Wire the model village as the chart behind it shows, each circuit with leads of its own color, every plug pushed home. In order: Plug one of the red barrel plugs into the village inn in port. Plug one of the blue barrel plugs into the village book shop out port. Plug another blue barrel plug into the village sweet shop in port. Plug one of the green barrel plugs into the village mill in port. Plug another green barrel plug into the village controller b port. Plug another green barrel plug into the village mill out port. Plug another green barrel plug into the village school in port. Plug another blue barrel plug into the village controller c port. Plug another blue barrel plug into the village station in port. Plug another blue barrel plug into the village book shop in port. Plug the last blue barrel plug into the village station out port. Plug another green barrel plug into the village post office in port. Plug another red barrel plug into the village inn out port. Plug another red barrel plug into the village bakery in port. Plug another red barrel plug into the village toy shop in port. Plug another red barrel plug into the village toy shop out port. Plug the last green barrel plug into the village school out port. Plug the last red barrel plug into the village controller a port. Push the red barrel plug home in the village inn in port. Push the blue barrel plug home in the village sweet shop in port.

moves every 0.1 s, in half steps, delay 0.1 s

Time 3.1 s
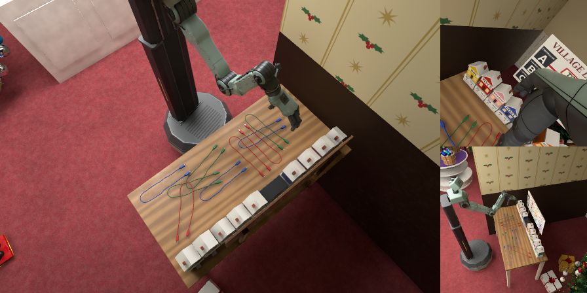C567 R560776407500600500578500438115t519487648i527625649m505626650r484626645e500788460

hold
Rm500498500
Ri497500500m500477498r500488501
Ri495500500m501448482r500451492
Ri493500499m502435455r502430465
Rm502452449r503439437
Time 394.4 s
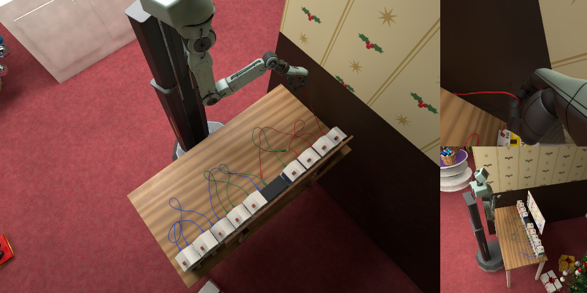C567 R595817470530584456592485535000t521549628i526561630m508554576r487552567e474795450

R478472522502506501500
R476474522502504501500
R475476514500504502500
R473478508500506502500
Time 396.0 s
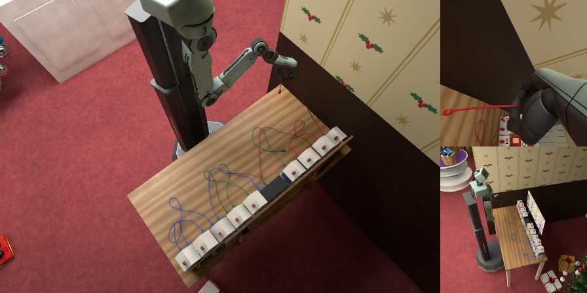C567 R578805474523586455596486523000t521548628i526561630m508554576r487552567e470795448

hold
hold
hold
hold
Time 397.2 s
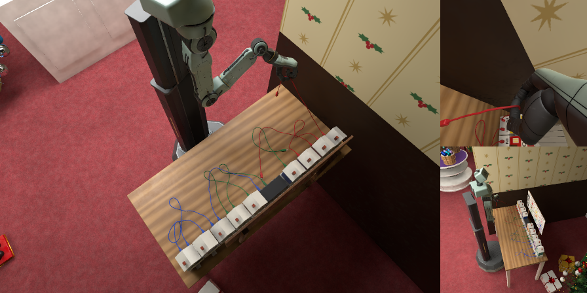C567 R578805474523586455596486523000t521548628i526561630m508554576r487552567e470795449

R518518488500502500500
R526526481
R534532478500504500500
R535536475500504498500
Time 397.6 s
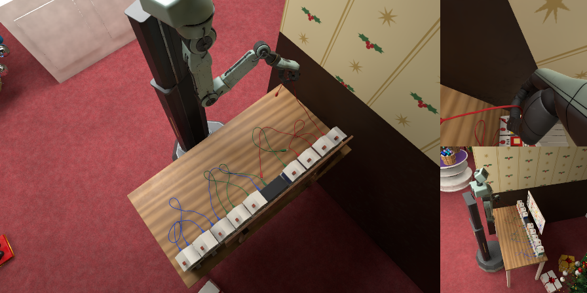C567 R582809471522586455597486522000t521548628i526561630m508554576r487552567e471795449

R527536477500504498500
R516534480500506500500
R496528484500506500500
R478524487500508498500
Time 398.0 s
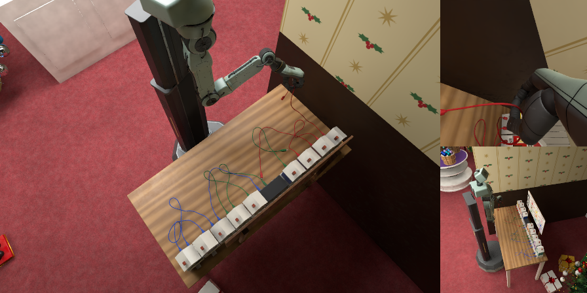C567 R588817466520586454597487518000t521548628i526561630m508554576r487552567e472795450

R458524489498510499500
R447522492500510500500
R444522491500510500500
R444526489500512500500
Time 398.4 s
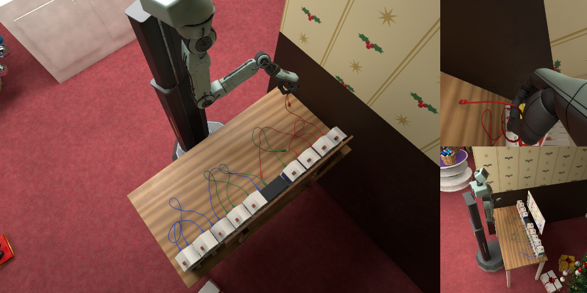C567 R580822463518586452598486511000t521548628i526561630m508554576r487552567e465795446

R443530487500512500500
R443532485500512500500
R445534484500512502500
R445536484499514502500
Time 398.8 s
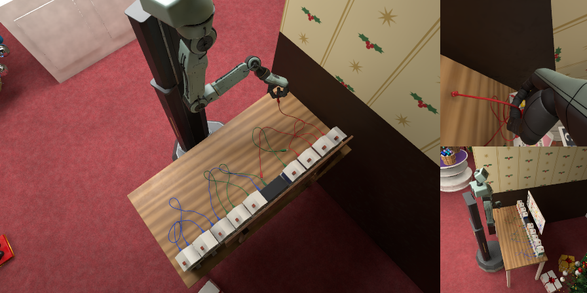C567 R567828460514586451599485502000t521548628i526561630m508554576r487552567e456794440

R447540484498514500500
R454542486500514500500
R456546488500514502500
R458550487500512502500
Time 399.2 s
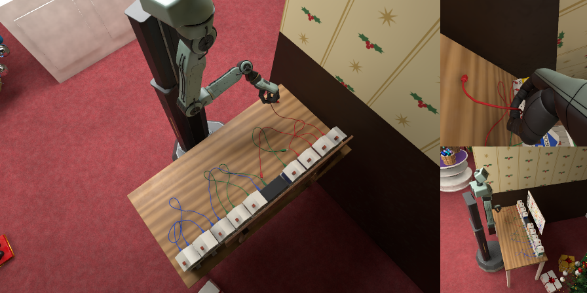C567 R555837457509586449599485492000t521548628i526561630m508554576r487552567e450792434

R465550490500512500500
R469548491502512500500
R476548493502510501500
R480548494504508501500
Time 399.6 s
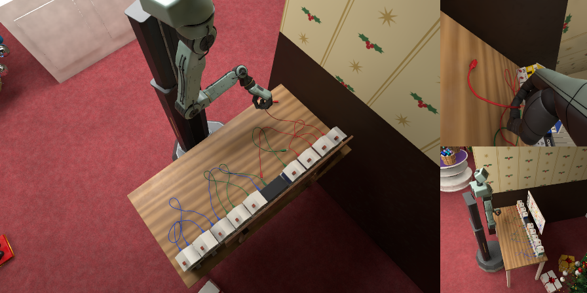C567 R547848455504586449597485483000t521549628i526561630m508554576r487552567e449791430

R485542495504508499500
R489536496502508500500
R493526497
R494516499502502501500
